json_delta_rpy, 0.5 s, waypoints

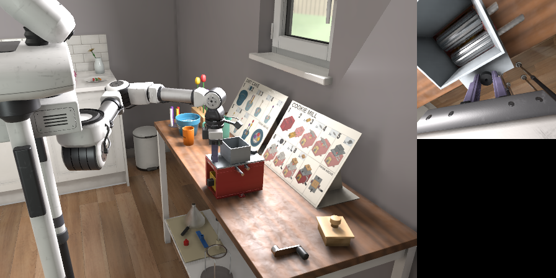R 686 108 146, 0 1 -100, -33 -94 -1, 25. Base. Camera 221 -988 716, 34 86 -39, 93 -38 -1

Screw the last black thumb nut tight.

{"arm": {"position": {"x": 0.6, "y": -0.5, "z": 0.8}, "rotation": {"roll": -0.8, "pitch": 0.2, "yaw": -63.4}, "grip": 0.00}, "base": {"forward": 0.1, "left": 0.6, "turn_left": 0.0}}
